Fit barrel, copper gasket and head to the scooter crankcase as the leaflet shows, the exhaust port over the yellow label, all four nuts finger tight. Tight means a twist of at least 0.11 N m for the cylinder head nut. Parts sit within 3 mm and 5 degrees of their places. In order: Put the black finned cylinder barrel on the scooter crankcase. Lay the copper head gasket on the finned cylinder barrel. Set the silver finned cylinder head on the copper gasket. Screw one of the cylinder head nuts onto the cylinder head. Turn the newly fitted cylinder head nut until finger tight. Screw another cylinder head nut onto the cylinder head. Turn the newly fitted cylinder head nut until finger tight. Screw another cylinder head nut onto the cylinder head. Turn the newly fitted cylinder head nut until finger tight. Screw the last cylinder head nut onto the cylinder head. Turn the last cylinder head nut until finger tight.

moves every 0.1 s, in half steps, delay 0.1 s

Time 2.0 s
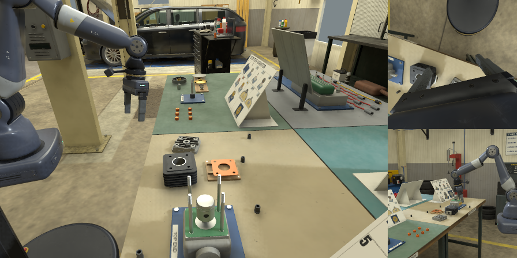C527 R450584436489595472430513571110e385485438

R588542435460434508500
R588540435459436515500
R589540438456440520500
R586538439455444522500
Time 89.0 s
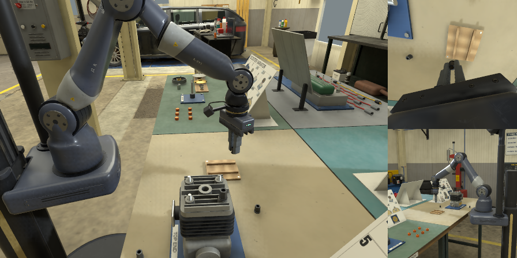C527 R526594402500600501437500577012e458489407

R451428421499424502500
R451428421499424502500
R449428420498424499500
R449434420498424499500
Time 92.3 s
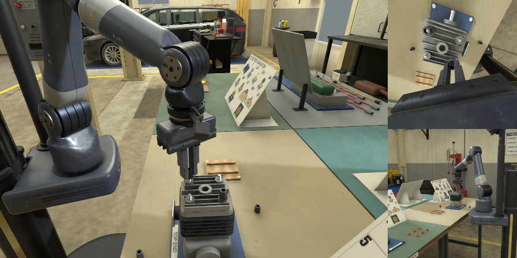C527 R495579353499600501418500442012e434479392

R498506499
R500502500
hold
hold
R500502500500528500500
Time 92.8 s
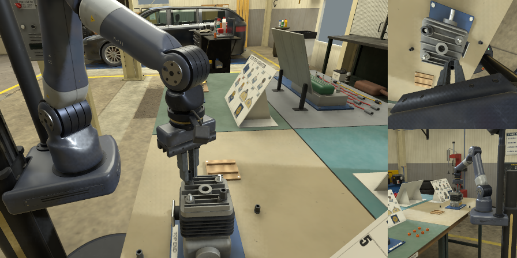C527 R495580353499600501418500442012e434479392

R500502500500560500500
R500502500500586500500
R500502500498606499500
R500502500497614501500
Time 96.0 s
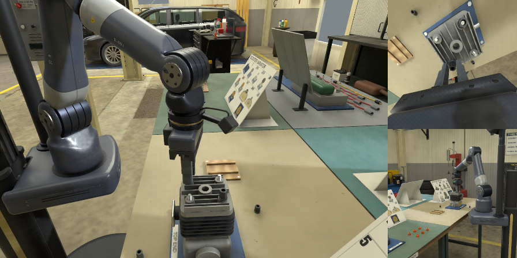C527 R496581353499600501501501400020e434479391

R497498501501398498500
R498500499503388499500
R500500500502384501500
R500500500500384500500
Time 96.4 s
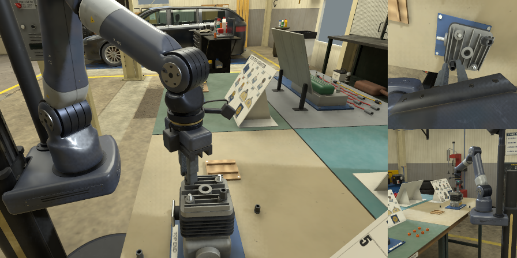C527 R496581353499600501576502435020e434479391

R499498502501386498500
R497498501501384498500
R498500499500384500500
R500500500500384500500
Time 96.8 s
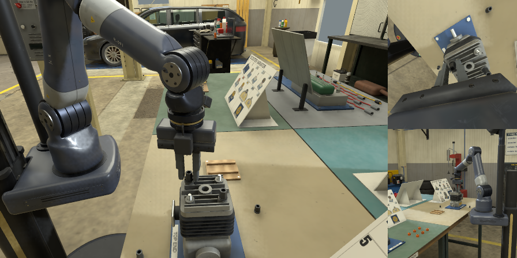C527 R495581353499600501600501506020e434479391

R500500500500384500500
R500500500500386500500
R499500502502388501500
R499498502502386501500
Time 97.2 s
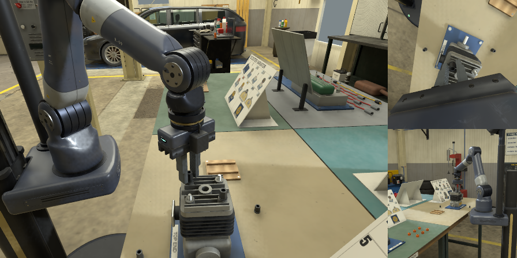C527 R495581353498600501551500586020e434479391

R498498499501386498500
R498500499501384498500
R500500500500384500500
R500500500500384500500
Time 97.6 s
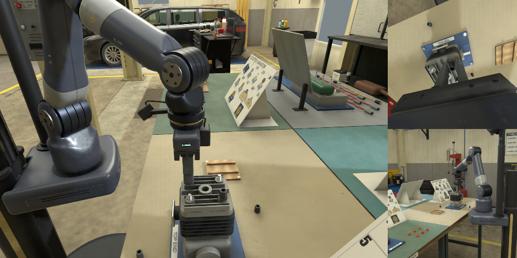C527 R495581353499600500466499594020e434479391

R500500500500384500500
R498498499500386500500
R499498502500384500500
R499500502502386501500
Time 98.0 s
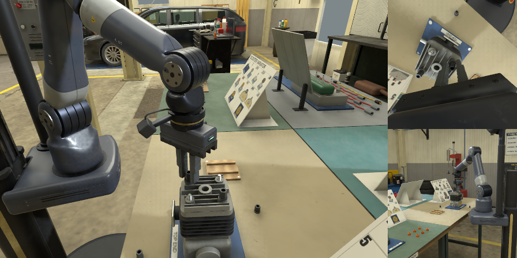C527 R495580353499600500410499544020e434479392

R500500500502390501500
R498500499501412498500
R498498499501438498489
R500498500500464500500
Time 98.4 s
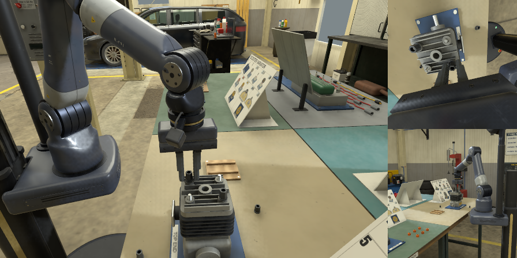C527 R495581353499600501402499478020e434479391

R500500500500486500500
R499500502
hold
R499500502500500500496
hold
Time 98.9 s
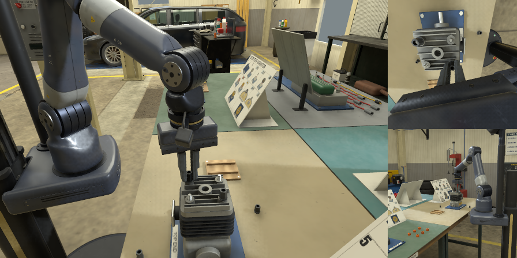C527 R495580353499600501404499472012e434479391

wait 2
R499500502500530500500
R499500502500562500500
R499500502500586500500
R499500502499604502500
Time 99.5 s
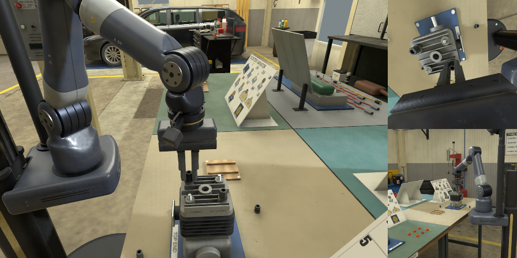C527 R495580353499600501401499513012e434479391

R499500502499614502500
R497500501500614500500
R497500501500616500500
R497500501499614502500
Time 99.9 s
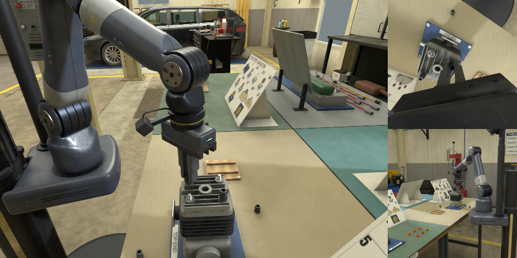C527 R496581353499600501446499584012e434479391

R497500501499616502500
R497500501499616502500
R497500501500616500500
R496500503500616500500
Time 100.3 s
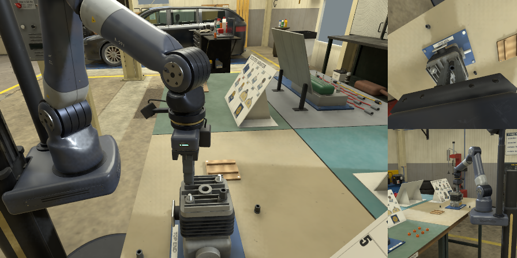C527 R496581353499600501530500595012e434479391

R498500504499614502500
R498500504499614502500
R498500504500616500500
R498500504500618500500
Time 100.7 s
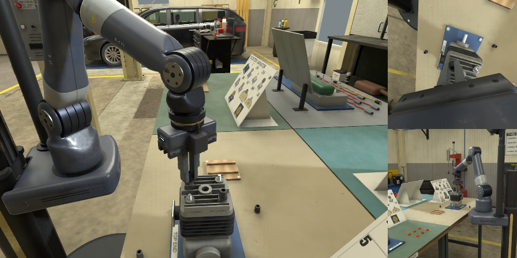C527 R496581352499600501592501538012e434479391

R498500504500616500500
R498500504500616500500
R498500504500616500500
R498500504500616500500
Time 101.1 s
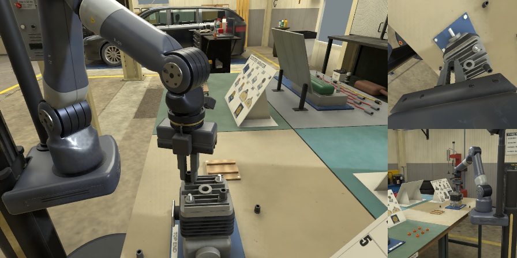C527 R495581352499600501588501453012e434479391

R498500504500614500500
R499500502499616502500
R501500503499614502500
R501500503500610500500
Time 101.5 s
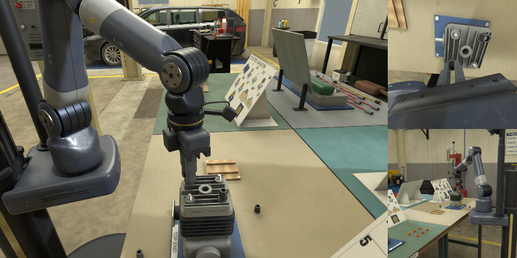C527 R495581353499600501511501401013e434479391

R501500503500584500500
R499500502500554500510
R499500502500528500508
R499500502500506500500
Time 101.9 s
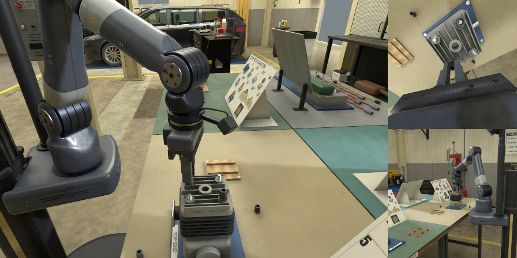C527 R495581353499600501475501403022e434479391

R500500500500478500500
R500500500500450500500
R500500500501420498500
R500498500501398498500
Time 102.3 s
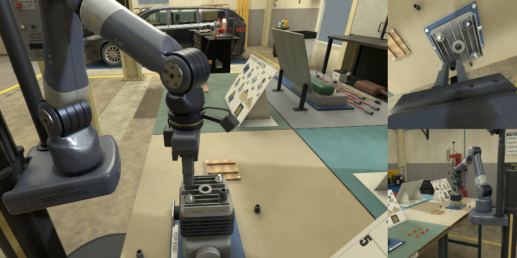C527 R495581353499600501521501402020e434479391

R500498500500388500500
R499498502500384500500
R497500501502386501500
R498500499503386499500
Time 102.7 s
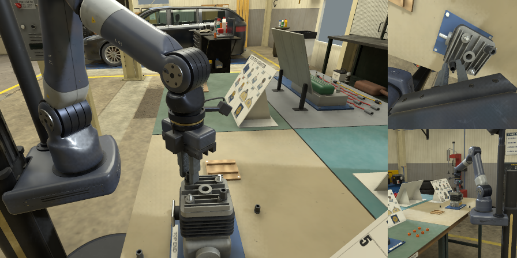C527 R495581353499600501583502444020e434479391

R500500500501386498500
R500500500501384498500
R500498500500384500500
R498498499500384500500
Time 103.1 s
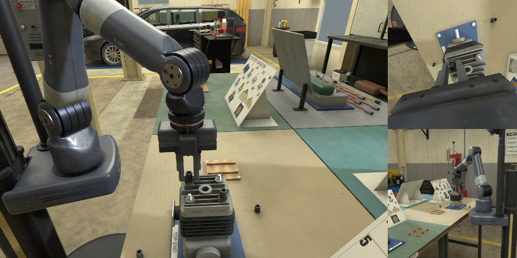C527 R495581353499600501593501537020e435479391

R499500502500384500500
R499500502500386500500
R500500500502386501500
R498500499502386501500
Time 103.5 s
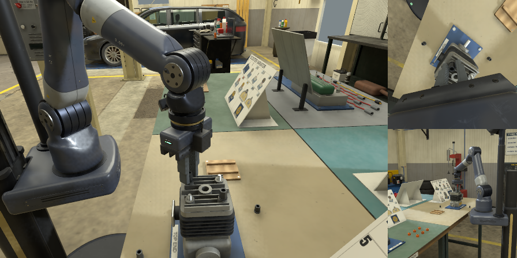C527 R495581353498600501531500595020e435479391

R498500499501386498500
R500498500501384498500
R500498500500386500500
R499500502500386500500
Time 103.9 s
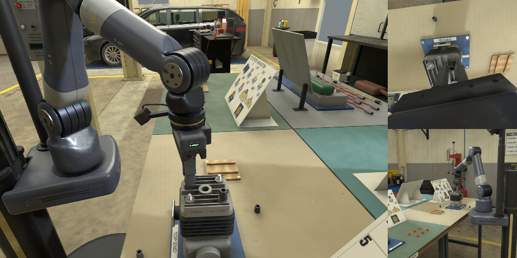C527 R495581353499600501457499590020e434479391

R499500502500384500500
R498498499500384500500
R498498499503386499500
R500500500503392499500
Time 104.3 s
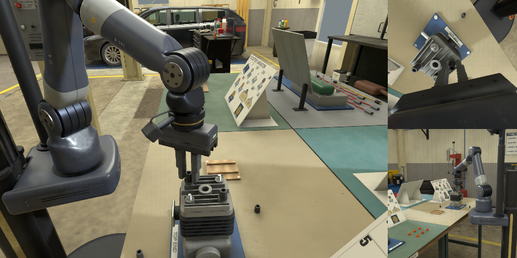C527 R495581353499600501401499514020e434479391

R500500500500412500500
R499500502498436499488
R499500502500464500500
R500498500500486500500
